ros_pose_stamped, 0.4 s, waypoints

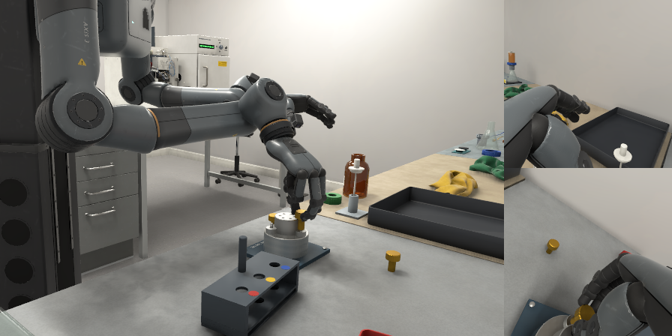R 470 -213 96, 1 1 -100, 58 -81 0, 17, tips 17 30 124, 25 63 125, 6 64 124, -14 42 57. L 541 153 216, 43 -64 -64, -90 -29 -32, 96, tips 17 13 122, 29 -106 123, 6 -107 125, -18 -107 121. Base. Camera 341 -972 337, 4 98 -21, 100 -3 4
right_pose: {position: {x: 0.4696, y: -0.2134, z: 0.0962}, orientation: {x: -0.952, y: -0.306, z: -0.006, w: 0.002}}
right_gripper: {position: 0.0170}
right_thumb: {thumb_x: 0.0171, thumb_y: 0.0298, thumb_z: 0.1236}
right_index: {index_x: 0.0249, index_y: 0.0628, index_z: 0.1249}
right_middle: {middle_x: 0.0056, middle_y: 0.0639, middle_z: 0.1243}
right_ring: {ring_x: -0.0135, ring_y: 0.0424, ring_z: 0.0569}
left_pose: {position: {x: 0.5415, y: 0.1528, z: 0.2156}, orientation: {x: 0.689, y: -0.586, z: 0.411, w: 0.114}}
left_gripper: {position: 0.0960}
left_thumb: {thumb_x: 0.0168, thumb_y: 0.0126, thumb_z: 0.1220}
left_index: {index_x: 0.0291, index_y: -0.1060, index_z: 0.1235}
left_middle: {middle_x: 0.0056, middle_y: -0.1069, middle_z: 0.1246}
left_ring: {ring_x: -0.0180, ring_y: -0.1070, ring_z: 0.1210}
base: {forward: 0.0000, left: 0.0000, turn_left: 0.000}

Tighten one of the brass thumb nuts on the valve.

right_pose: {position: {x: 0.4697, y: -0.2127, z: 0.0962}, orientation: {x: -0.995, y: -0.095, z: -0.001, w: -0.001}}
right_gripper: {position: 0.0012}
right_thumb: {thumb_x: 0.0181, thumb_y: 0.0378, thumb_z: 0.1215}
right_index: {index_x: 0.0249, index_y: 0.0572, index_z: 0.1234}
right_middle: {middle_x: 0.0056, middle_y: 0.0607, middle_z: 0.1230}
right_ring: {ring_x: -0.0133, ring_y: 0.0418, ring_z: 0.0571}
left_pose: {position: {x: 0.5405, y: 0.1517, z: 0.2160}, orientation: {x: 0.689, y: -0.586, z: 0.411, w: 0.114}}
base: {forward: 0.0004, left: -0.0001, turn_left: 0.000}
